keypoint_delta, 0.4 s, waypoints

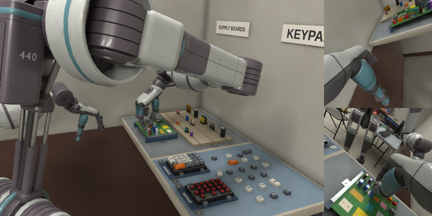R -61 465 1170, -3 100 -2, -82 -4 -57, 7, tips 22 38 153, 24 77 155, 9 54 86. L -332 542 1227, 1 100 5, -57 5 -82, 119, tips 21 14 152, 30 -130 154, 6 -130 154. Base. Camera 528, 1 32 95, 100 -2 0

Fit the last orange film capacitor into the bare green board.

R548475533511500490489500521t499497500i499505500m500500504 L500500500i500500500m500500500
